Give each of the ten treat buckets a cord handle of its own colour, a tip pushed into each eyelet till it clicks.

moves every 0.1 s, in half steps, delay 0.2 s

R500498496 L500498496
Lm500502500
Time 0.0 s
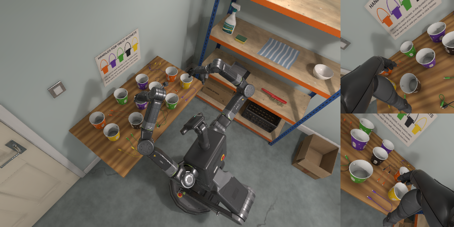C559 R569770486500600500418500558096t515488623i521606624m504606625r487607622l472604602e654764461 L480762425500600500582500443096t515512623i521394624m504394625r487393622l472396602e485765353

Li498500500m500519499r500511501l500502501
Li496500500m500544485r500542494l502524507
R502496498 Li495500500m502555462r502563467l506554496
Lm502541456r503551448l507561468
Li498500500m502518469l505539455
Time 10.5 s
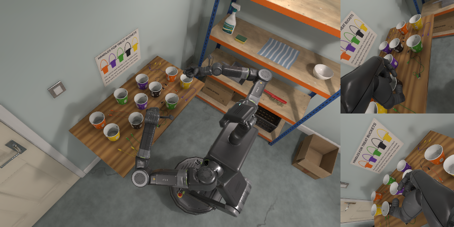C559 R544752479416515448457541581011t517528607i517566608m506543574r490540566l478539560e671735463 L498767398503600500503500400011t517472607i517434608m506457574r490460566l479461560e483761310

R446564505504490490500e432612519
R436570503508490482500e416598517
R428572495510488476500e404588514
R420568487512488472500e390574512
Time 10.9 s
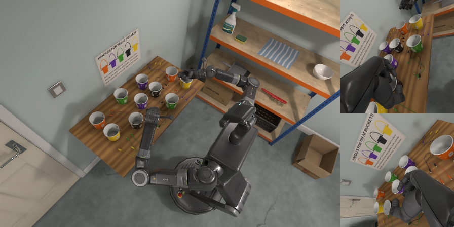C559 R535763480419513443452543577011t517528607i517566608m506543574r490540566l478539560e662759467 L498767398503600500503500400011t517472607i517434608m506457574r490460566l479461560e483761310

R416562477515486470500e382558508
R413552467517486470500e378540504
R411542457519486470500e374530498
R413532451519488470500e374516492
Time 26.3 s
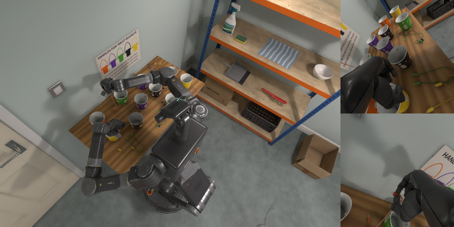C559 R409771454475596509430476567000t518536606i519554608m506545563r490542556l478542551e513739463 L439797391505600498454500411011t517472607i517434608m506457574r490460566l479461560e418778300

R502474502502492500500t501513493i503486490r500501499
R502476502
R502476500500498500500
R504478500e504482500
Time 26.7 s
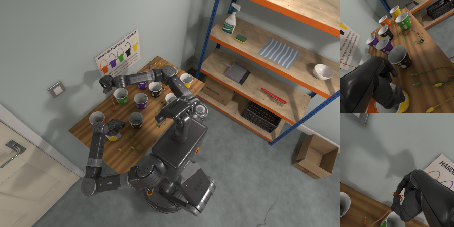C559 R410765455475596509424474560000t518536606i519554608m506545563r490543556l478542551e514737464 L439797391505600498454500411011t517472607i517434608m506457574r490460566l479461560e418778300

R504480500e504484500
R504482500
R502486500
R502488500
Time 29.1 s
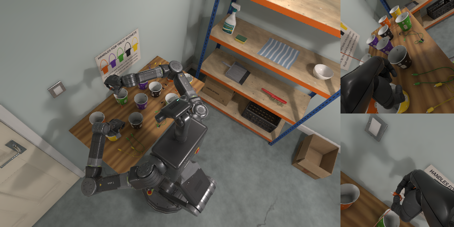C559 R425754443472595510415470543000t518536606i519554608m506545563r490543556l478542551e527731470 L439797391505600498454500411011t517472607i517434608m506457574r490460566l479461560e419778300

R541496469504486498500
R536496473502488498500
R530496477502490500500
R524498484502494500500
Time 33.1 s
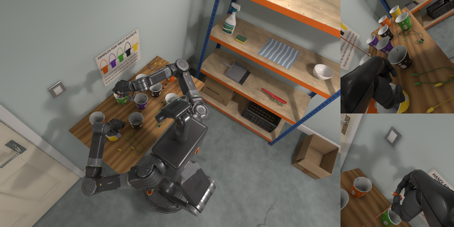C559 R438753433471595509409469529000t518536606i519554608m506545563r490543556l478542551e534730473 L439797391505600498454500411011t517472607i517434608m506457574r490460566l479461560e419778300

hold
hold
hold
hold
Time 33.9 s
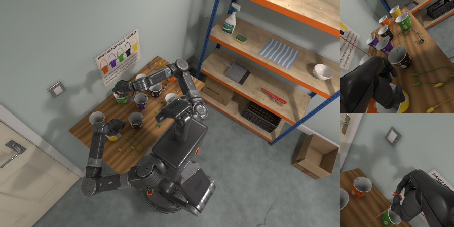C559 R438753433471595509409469529000t518536606i519554608m506545563r490543556l478542551e534730473 L439797391505600498454500411011t517472607i517434608m506457574r490460566l479461560e419778300

hold
hold
hold
hold
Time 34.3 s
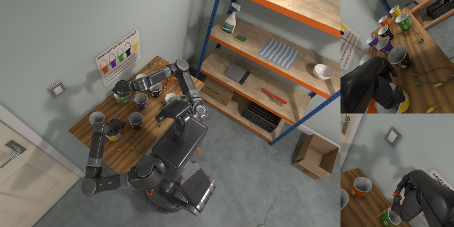C559 R438753433471595509409469529000t517536606i519554608m506545563r490543556l478542551e534730473 L439797391505600498454500411011t517472607i517434608m506457574r490460566l479461560e419778300

hold
R502500500
R502502500
R502504500
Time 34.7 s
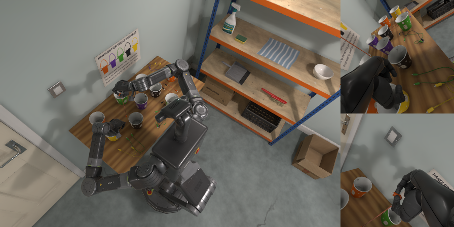C559 R438753433471595509409469529000t517536606i519554608m506545563r490543556l478542551e534731473 L439797391505600498454500411011t517472607i517434608m506457574r490460566l479461560e419778300

R502504498
R500506498
R500506500
R500506500
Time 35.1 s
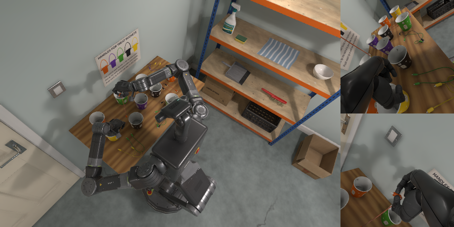C559 R438754433471595509409469529000t517536606i519554608m506545563r490543556l478542551e534731473 L439797391505600498454500411011t517472607i517434608m506457574r490460566l479461560e419778300

R500506500
R500506500
R502506500t502512495
R502506500
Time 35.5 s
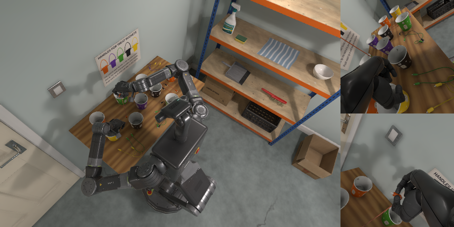C559 R438756433471595509409469529000t517536606i519554608m506545563r490543556l478542551e533732473 L439797391505600498454500411011t517472607i517434608m506457574r490460566l479461560e419778300

R502506500
R500506500
R500506500
R500506500
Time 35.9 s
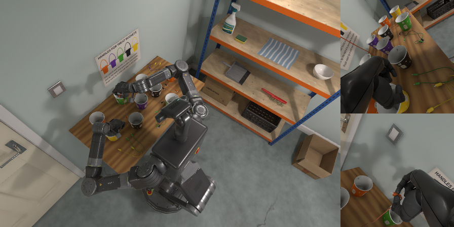C559 R437757433471595509409469529000t517536606i519554608m506545563r490543556l478542551e533733473 L439797391505600498454500411011t517472607i517434608m506457574r490460566l479461560e419778300

R500504500
R494506502
R488506506
R480506510
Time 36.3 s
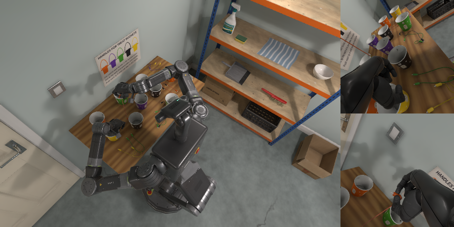C559 R437759434470595509409469529000t517536606i519554608m506545563r490543556l478542551e533734473 L439797391505600498454500411011t517472607i517434608m506457574r490460566l479461560e419778300

R474506512
R468506515
R466506517
R466504519
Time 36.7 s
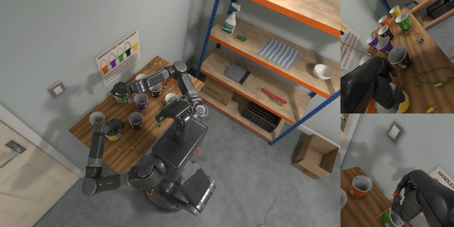C559 R433760436471595509409469529000t517536606i519554608m506545563r490543556l478542551e531735473 L439797391505600498454500411011t517472607i517434608m506457574r490460566l479461560e419778300

R466506517
R464506519e482500492
R464506519
R464502519
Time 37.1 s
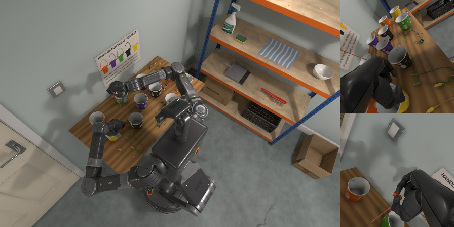C559 R426762439471595509409469529000t517536606i519554608m506545563r490543556l478542551e528737471 L439797391505600498454500411011t517472607i517434608m506457574r490460566l479461560e419778300

R466504517
R466506517
R466506519
R466510521500498500500
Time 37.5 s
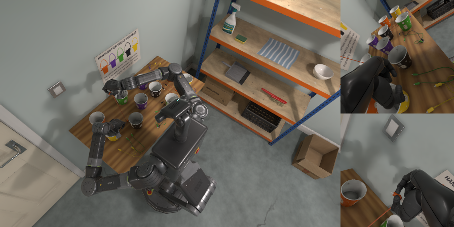C559 R418763443471595509409469529000t517536606i519554608m506545563r490543556l478542551e524737469 L439797391505600498454500411011t517472607i517434608m506457574r490460566l479461560e418778300

R466518525500496500500
R468528529500494500500
R471536535500490498500
R473544538500488498500e494518496
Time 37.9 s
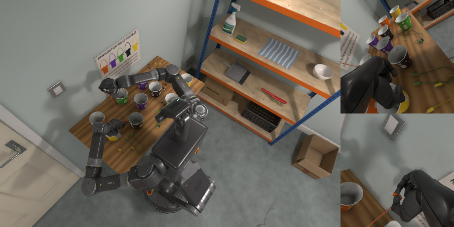C559 R411766447471595509409470527000t517536606i519554608m506545563r490543556l478542551e520739468 L439797391505600498454500411011t517472607i517434608m506457574r490460566l479461560e418778300

R477550542500484498500
R483546542500482496500
R493538544500478494500
R509526544500474494500 L502498500
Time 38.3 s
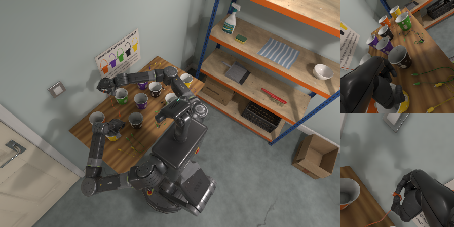C559 R405775454472596506406472520000t517536606i519554608m506545563r490543556l478542551e518743467 L439797391505600498454500411011t517472607i517434608m506457574r490460566l479461560e418778300

R523516548500468492500 L502498504
R533510547500466492500 L500498518
R537508545500464492500 L499498536
R535514537500468494500 L493498564
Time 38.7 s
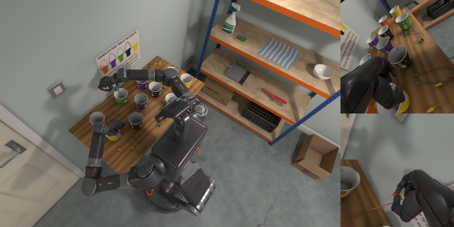C559 R407782464478597501403478500000t517536606i519554608m506545563r490543556l478542551e519747467 L439797391505600498454500411011t517472607i517434608m506457574r490460566l479461560e418778302

R529524530500474494500 L489500584
R518536518500484496500 L488504602
R510542508500492498500 L486508610
R504538500 L486514614
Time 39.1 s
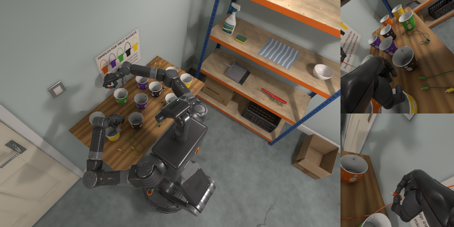C559 R412785471482598497403481482000t517536607i519554608m506545563r490543556l478542551e520750468 L438797402505600497454500411011t517472607i517434608m506457574r490460566l479461560e418778312

R502528498 L486518612
R502516498 L490520602
R502508498 L489518586
L491514562
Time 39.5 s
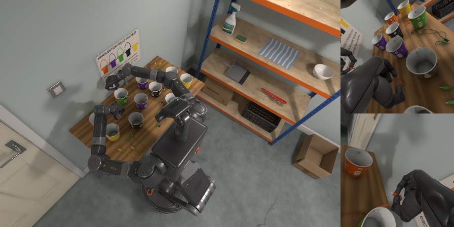C559 R413793472483598496404482479000t517536607i519554608m506545563r490543556l478542551e520755467 L434801427506600497454500411011t517472607i517434608m506457574r490460566l479461560e423775337

L495510540
L496502518
hold
Rt503512495i503485487 L500498498
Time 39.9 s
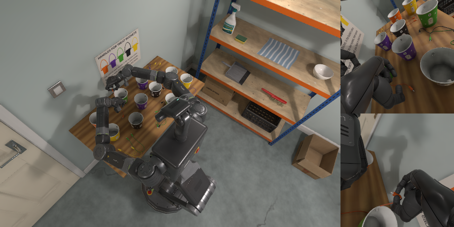C559 R413794472483598496404482479000t517536607i519554608m506545563r490543556l478542551e521755467 L433804439505600497454500411011t517472607i517434608m506457574r490460566l479461560e426773346

hold
hold
hold
hold
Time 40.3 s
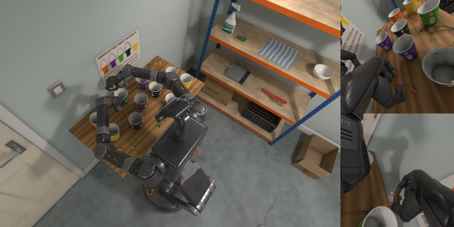C559 R413794472483598496404482479000t518536607i519554608m506545563r490543556l478542551e521755467 L432804440505600497454500411011t517472607i517434608m506457574r490460566l479461560e427773346

R500498494 L500498496
hold
hold
hold
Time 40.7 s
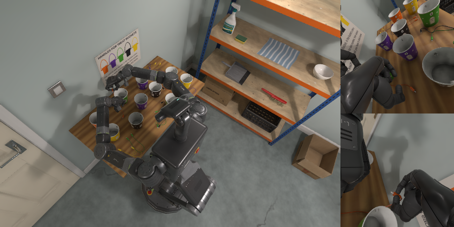C559 R413794472483598496404482479000t518536607i519554608m506545563r490543556l478542551e521755467 L432804440505600497454500411011t517472607i517434608m506457574r490460566l479461560e427773346

hold
hold
hold
R500496496
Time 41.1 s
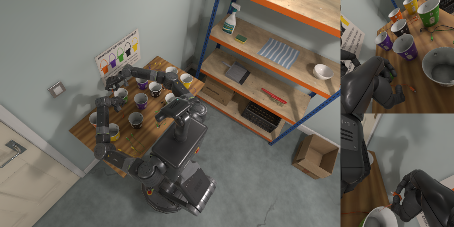C559 R413794472483598496404482479000t518536607i519554608m506545563r490543556l478542551e520755467 L432804440505600497454500411011t517472607i517434608m506457574r490460566l479461560e427773346

R496492494
R492488488e486486496
R484480482
R478472476 L500496496
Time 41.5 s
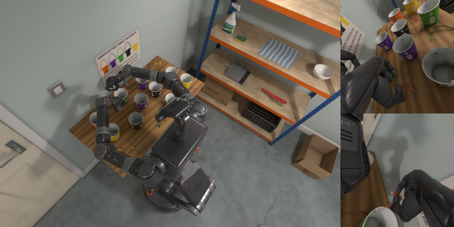C559 R413794472483598496404482479000t518536607i519554608m506545563r490543556l478542551e520755467 L432804440505600497454500411011t517472607i517434608m506457574r490460566l479461560e427773346

R472466472
R471466470
R469464469 L500498498
R469464471
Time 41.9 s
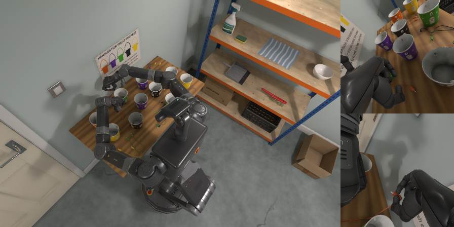C559 R409789468483598496404482479000t518536607i519554608m506545563r490543556l478542551e516751465 L432804439505600497454500411011t517472607i517434608m506457574r490460566l479461560e427773346

R471464468
R474466472
R476468476
R480472478
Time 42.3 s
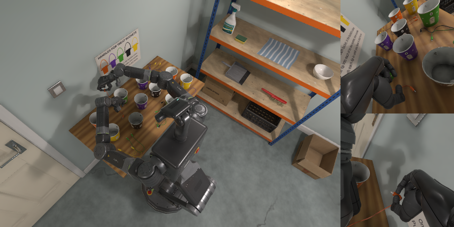C559 R402783462483598496404482479000t518536607i519554608m506545563r490543556l478542551e510748461 L432804439505600497454500411011t517472607i517434608m506457574r490460566l479461560e427773346

R486474484
R492478490 L502498498
R494478492
R494480492
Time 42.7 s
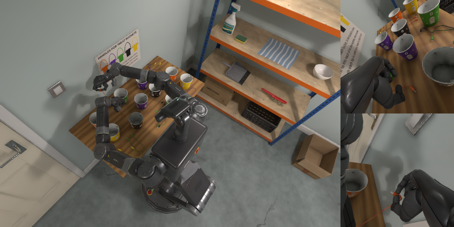C559 R398778459483598496404482479000t518536607i519554608m506545563r490543556l478542551e505744457 L432804439505600498454500411011t517472607i517434608m506457574r490460566l479461560e427773346

R494484492
hold
R500504498
R504516502
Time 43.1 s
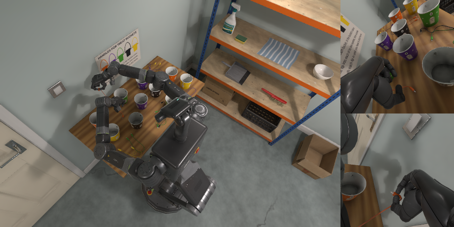C559 R396774458483598496404482479000t518536607i519554608m506545563r490543556l478542551e503743455 L432804439505600498454500411011t517472607i517434608m506457574r490460566l479461560e427773346

R506528506
R506534508
R506538508
R508540508t501512495
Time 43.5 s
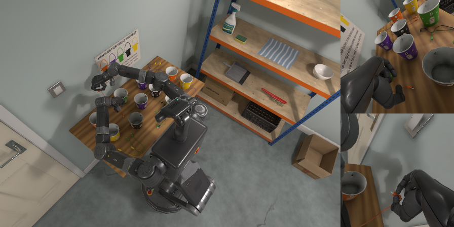C559 R396777458483598496404482479000t518536607i519554608m506545563r490543556l478542551e503744455 L432804439505600498454500411011t517472607i517434608m506457574r490460566l479461560e427773346

R514536512e510514510
R520534518e514514514
R526528526
R528526526
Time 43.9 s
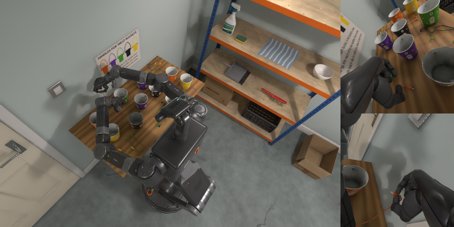C559 R398786461483598496404482479000t518536607i519554608m506545563r490543556l478542551e506749458 L432804439505600498454500411011t517472607i517434608m506457574r490460566l479461560e427773346

R526518522
R518512514
R510502506
hold
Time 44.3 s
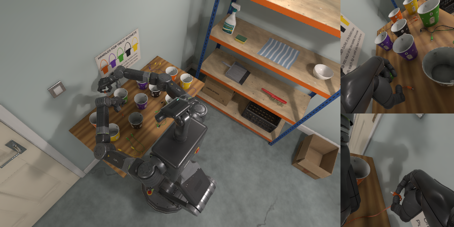C559 R402791465483598496404482479000t518536607i519554608m506545563r490543556l478542551e510752461 L432804439505600498454500411011t517472607i517434608m506457574r490460566l479461560e427773346

hold
hold
hold
hold
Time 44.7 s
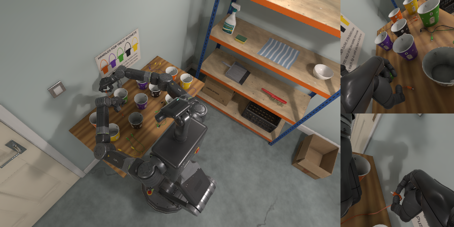C559 R403792466483598496404482479000t518536607i519554608m506545563r490543556l478542551e511752461 L432804439505600498454500411011t517472607i517434608m506457574r490460566l479461560e427773346

hold
hold
L500500500502506502500
L500504502504514506500
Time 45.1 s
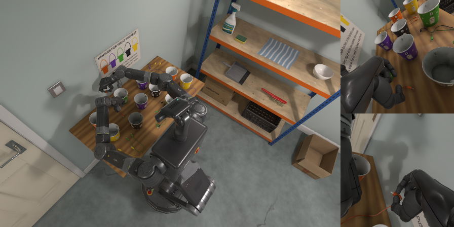C559 R404792466483598496404482479000t518536607i519554608m506545563r490543556l478542551e511752461 L432804439505600497454500411011t517472607i517434608m506457574r490460566l479461560e427773346

L498508506506524508500
L498512510508530510500
L496514510510534510500
L496514510512536512500
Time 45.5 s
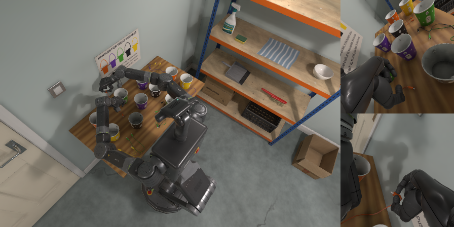C559 R403792466483598496404482479000t518536607i519554608m506545563r490543556l478542551e511752461 L432805440502600499447500415011t517472607i517434608m506457574r490460566l479461560e427773347

L498512510512536512500
L498514510510534512500
L498518508508532510500
L496526506508530508500
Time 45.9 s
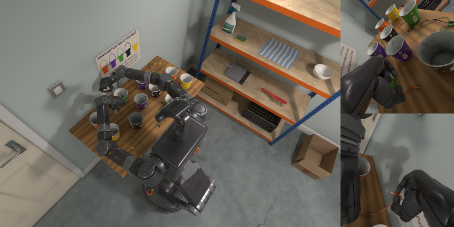C559 R403792466483598496404482479000t518536607i519554608m506545563r490543556l478542551e511752461 L431808443495600507428501431011t517472607i517434608m506457574r490460566l479461560e430773351

L498546504506520506500
L498568500504510504500
L502584498
L500586498
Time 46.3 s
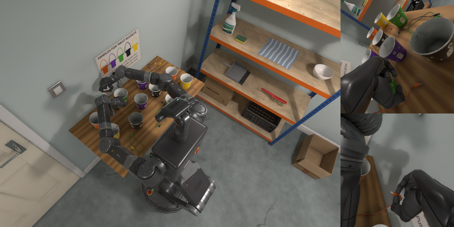C559 R404791466483598496404482479000t518536607i519554608m506545563r490543556l478542551e511752461 L430814445491599514416500446011t517472607i517434608m506457574r490460566l479461560e432773355

Rt500512495 L502578498e520518512
L502564498e514508512
L502544496e508502510
L500528496e506498508
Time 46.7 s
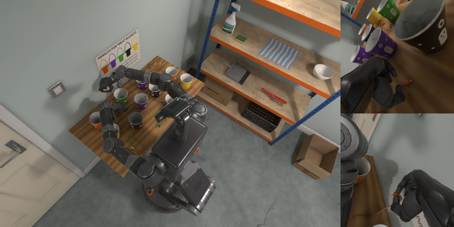C559 R404791466483598496404482479000t518536607i519554608m506545563r490543556l478542551e511752461 L430833446491599515415500447011t517472607i517434608m506457574r490460566l479461560e437778357

L500514498e504496508
L500510498e502496506
hold
hold
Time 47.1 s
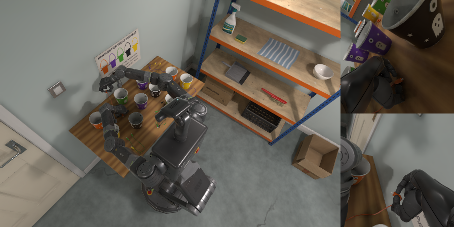C559 R404791466483598496404482479000t518536607i519554608m506545563r490543556l478542551e511752461 L430838446491599515415500447011t517472607i517434608m506457574r490460566l479461560e438778358

hold
Lt500497500i500503500
Lt500495500i500505500
hold
Li501505500
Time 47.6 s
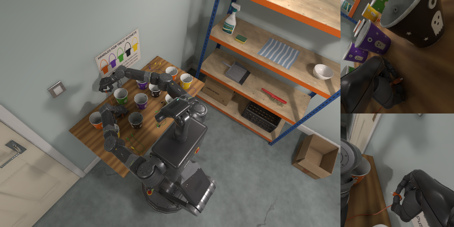C559 R404792466483598496404482479000t518536607i519554608m506545563r490543556l478542551e511752461 L429839446491598515415500447011t517471607i517435608m506457574r490460566l479461560e438778358

Lt500498500i501505500
Li501505500
Lt500498500i500505500
Lt500497500i500505500
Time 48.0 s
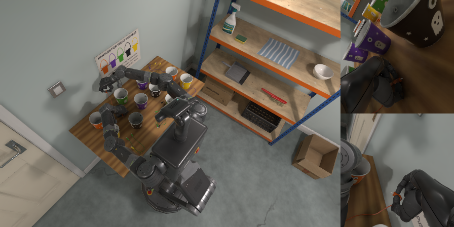C559 R404792466483598496404482479000t518536607i519554608m506545563r490543556l478542551e511752461 L429839446491598515415500447003t517466607i518441608m506457574r490460566l479461560e438778358

Lt500501499i500501499
Lt501498498i501503498m500500499r500500499l500500499
Lt501497497i501503497m500500497r500500497l501500497
Li501504498
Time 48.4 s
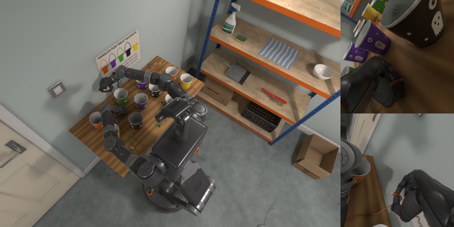C559 R404791466483598496404482479000t518536607i519554608m506545563r490543556l478542551e511752461 L430839446491598515415500447000t517466607i518444609m506457574r490460566l479461560e438778358

Lt500497499m500500497r500500497
Lm500500497r500500497l500500498
Lt500497499i500504498m500500497l500500498
Lt500495498i501505497m500500497r500500497l500500498
